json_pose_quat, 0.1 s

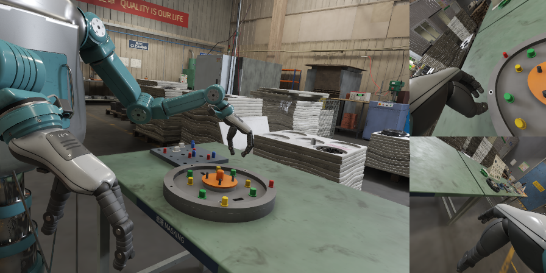R 473 -206 137, 0 0 -100, 100 0 0, 96, tips 15 -12 123, 21 106 124, 4 106 125. L 525 459 100, 0 0 -100, -97 -23 0, 22, tips 15 -28 124, 24 -66 125, 6 -65 125. Base. Camera 693 -434 342, -31 93 -21, 94 34 9
{"right": {"position": [0.473, -0.206, 0.137], "rotation": [0.001, -0.707, -0.707, 0.000], "gripper": 0.096, "thumb": [0.015, -0.012, 0.123], "index": [0.021, 0.106, 0.124], "middle": [0.004, 0.106, 0.125]}, "left": {"position": [0.525, 0.459, 0.100], "rotation": [0.000, 0.786, -0.619, -0.001], "gripper": 0.022, "thumb": [0.015, -0.028, 0.124], "index": [0.024, -0.066, 0.125], "middle": [0.006, -0.065, 0.125]}, "base": [0.000, 0.000, 0.000]}

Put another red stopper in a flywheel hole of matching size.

{"right": {"position": [0.474, -0.206, 0.137], "rotation": [0.000, -0.707, -0.707, 0.000]}, "left": {"position": [0.482, 0.492, 0.099], "rotation": [0.002, 0.799, -0.601, -0.002], "thumb": [0.015, -0.029, 0.124]}}
